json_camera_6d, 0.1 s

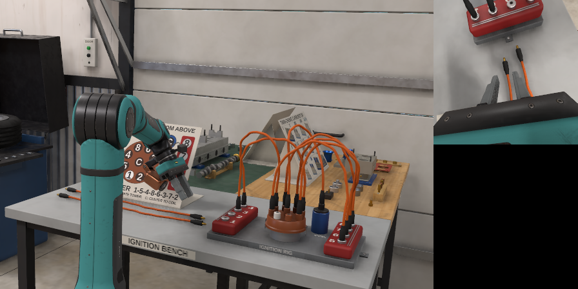R -100 163 1635, 47 88 -10, -45 14 -88, 30. Base. Camera 539, 5 -98 -18
{"arm": {"position": [-0.100, 0.163, 1.635], "rotation": [0.759, -0.459, -0.463, -0.453, 0.139, -0.881], "gripper": 0.030}, "base": [0.000, 0.000, 0.000]}

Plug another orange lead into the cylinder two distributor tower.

{"arm": {"position": [-0.097, 0.168, 1.634], "rotation": [0.756, -0.459, -0.467, -0.453, 0.147, -0.879], "gripper": 0.024}, "base": [0.000, 0.000, 0.000]}
